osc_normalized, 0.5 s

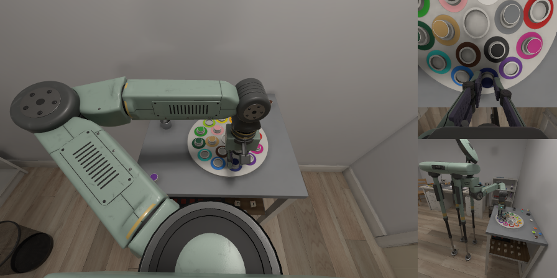R 509 -81 843, -1 0 -100, -1 -100 0, 24. Base. Head 1 53. Camera 230 1 1325, 60 1 -80, 2 -100 0

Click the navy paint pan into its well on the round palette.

[0.001, 0.000, -0.130, 0.000, 0.000, 0.000, 1.00, 0.000, 0.000, 0.000, 0.000, 0.000]
